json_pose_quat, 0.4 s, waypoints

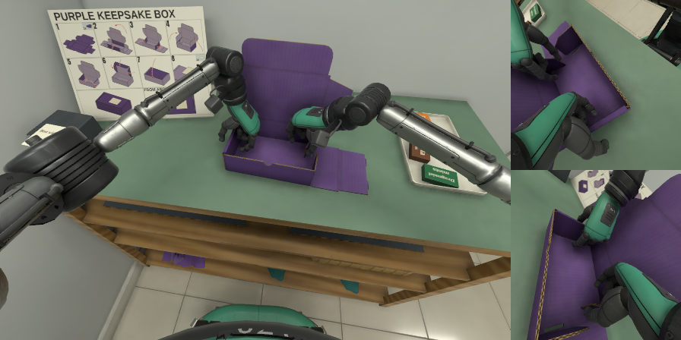R 536 -94 44, 10 -2 -99, 69 72 6, 27, tips 15 18 124, 15 75 125, 6 43 74, -10 40 65, -21 39 59. L 547 87 30, 7 45 -89, 14 88 45, 32, tips 15 -13 124, 16 -77 125, 6 -44 74, -10 -39 67, -22 -39 59. Base. Head 3 47. Camera 118 4 470, 61 3 -79, 5 -100 0
{"right": {"position": [0.536, -0.094, 0.044], "rotation": [0.049, 0.372, 0.927, 0.011], "gripper": 0.027, "thumb": [0.015, 0.018, 0.124], "index": [0.015, 0.075, 0.125], "middle": [0.006, 0.043, 0.074], "ring": [-0.010, 0.040, 0.065], "little": [-0.021, 0.039, 0.059]}, "left": {"position": [0.547, 0.087, 0.030], "rotation": [0.017, 0.075, 0.970, 0.232], "gripper": 0.032, "thumb": [0.015, -0.013, 0.124], "index": [0.016, -0.077, 0.125], "middle": [0.006, -0.044, 0.074], "ring": [-0.010, -0.039, 0.067], "little": [-0.022, -0.039, 0.059]}, "base": [0.000, 0.000, 0.000], "head": [0.050, 0.822]}

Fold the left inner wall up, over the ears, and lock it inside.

{"right": {"position": [0.537, -0.094, 0.043], "rotation": [0.048, 0.372, 0.927, 0.011], "gripper": 0.026, "ring": [-0.010, 0.040, 0.066], "little": [-0.021, 0.039, 0.060]}, "left": {"position": [0.547, 0.088, 0.024], "rotation": [0.014, 0.075, 0.969, 0.233], "gripper": 0.045, "index": [0.014, -0.103, 0.123], "ring": [-0.010, -0.040, 0.068], "little": [-0.021, -0.039, 0.059]}, "head": [0.052, 0.822]}
